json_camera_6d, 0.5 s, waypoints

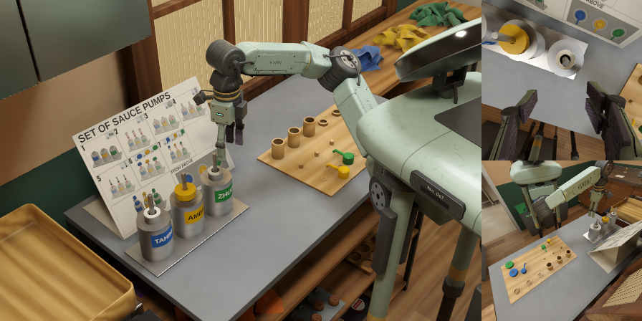R -31 -35 1404, 1 80 60, 38 -56 74, 69. Base. Camera 1042, -3 -80 -60
{"arm": {"position": [-0.031, -0.035, 1.404], "rotation": [-0.926, -0.219, 0.309, 0.378, -0.560, 0.737], "gripper": 0.069}, "base": [0.000, 0.000, 0.000]}

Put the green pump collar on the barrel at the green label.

{"arm": {"position": [0.134, -0.088, 1.505], "rotation": [-0.938, -0.194, 0.286, 0.345, -0.566, 0.749], "gripper": 0.070}, "base": [0.000, 0.000, 0.000]}
